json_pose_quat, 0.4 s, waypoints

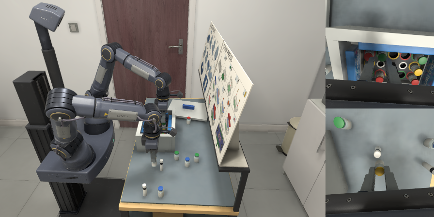R 459 -245 88, 0 0 -100, 1 -100 0, 19. L 483 38 99, 0 0 -100, 0 -100 0, 24. Base. Camera 559 -954 774, -7 85 -52, 100 7 -2
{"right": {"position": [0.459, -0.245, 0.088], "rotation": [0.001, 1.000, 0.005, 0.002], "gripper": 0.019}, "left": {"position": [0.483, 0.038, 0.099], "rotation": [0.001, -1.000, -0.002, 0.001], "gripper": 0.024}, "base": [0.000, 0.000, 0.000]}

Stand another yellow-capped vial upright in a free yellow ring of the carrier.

{"right": {"position": [0.472, -0.122, 0.172], "rotation": [0.002, 1.000, 0.006, 0.002], "gripper": 0.000}, "left": {"position": [0.443, 0.125, 0.141], "rotation": [0.000, -1.000, -0.006, 0.001]}}
